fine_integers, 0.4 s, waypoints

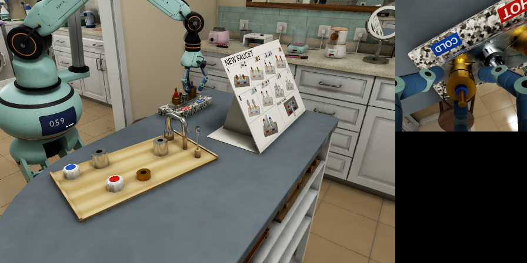R 414 394 918, -1 -2 -100, -82 -57 2, 47, tips 0 -32 146, 27 16 146, -28 15 146. Camera 1140 -494 1292, -55 70 -45, 79 62 0
41369,39421,91827,27658,-14430,-40,4719,0,-3173,14621,2668,1621,14630,-2785,1545,14639

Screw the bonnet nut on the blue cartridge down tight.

41367,39422,91832,27657,-14436,-40,3864,0,-2746,14632,2345,1324,14639,-2322,1360,14657
